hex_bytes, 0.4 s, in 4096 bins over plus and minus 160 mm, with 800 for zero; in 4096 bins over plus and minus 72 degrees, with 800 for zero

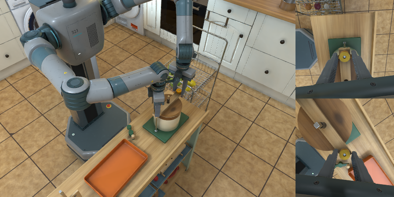R 44 884 707, 0 100 0, 8 0 -100, 39. L 169 884 849, 0 100 0, 81 0 -59, 39. Base. Camera 1090, 0 75 67, 100 0 0

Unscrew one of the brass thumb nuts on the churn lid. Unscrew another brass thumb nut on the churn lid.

7FB7FC7FE805807C5DB287ED7FD7FA803806C51B1F800800800
